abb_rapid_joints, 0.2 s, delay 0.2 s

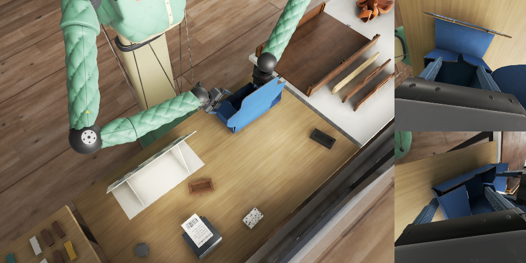R joints 61 33 -106 118 51 -36 93, 482 104 102, -2 64 -77, -2 77 64, 109. L joints 73 62 -115 120 59 -61 -20, 535 316 85, 1 0 -100, 100 3 1, 83. Torso joints 902. Base. Camera 1163 -440 1333, -43 25 -87, 57 82 -5
T_ROB_R: MoveAbsJ [60.6,33.2,-105.7,117.8,50.5,-36.3,92.5], vmax, fine, tool0;
T_ROB_R: g_MoveTo 109.3;
T_ROB_L: MoveAbsJ [73.4,61.5,-115.4,120.3,59.1,-61.0,-19.5], vmax, fine, tool0;
T_ROB_L: g_MoveTo 82.6;
Set_torso [901.7];
Set_base [0.0,0.0,0.0];

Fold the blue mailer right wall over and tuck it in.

T_ROB_R: MoveAbsJ [65.6,30.4,-110.1,114.5,63.9,-40.3,87.2], vmax, fine, tool0;
T_ROB_R: g_MoveTo 66.5;
T_ROB_L: MoveAbsJ [72.9,61.2,-115.7,119.5,59.2,-60.4,-19.9], vmax, fine, tool0;
T_ROB_L: g_MoveTo 83.7;
Set_torso [900.9];
